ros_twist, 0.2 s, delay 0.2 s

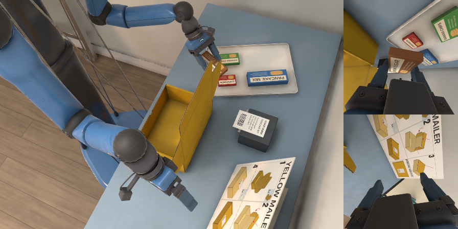R 572 -319 298, 51 -10 -85, 82 -23 52, 94. L 451 232 138, 58 -20 -79, 42 91 7, 55. Base. Camera 711 -477 1123, -27 40 -88, 90 42 -10

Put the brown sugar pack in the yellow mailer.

right_twist: {linear: {x: 0.000, y: 0.000, z: 0.000}, angular: {x: 0.00, y: 0.00, z: 0.00}}
right_gripper: {position: 0.094}
left_twist: {linear: {x: -0.051, y: -0.222, z: 0.010}, angular: {x: -0.04, y: 0.04, z: -0.90}}
left_gripper: {position: 0.045}
cmd_vel: {linear: {x: 0.000, y: 0.000}, angular: {z: 0.00}}
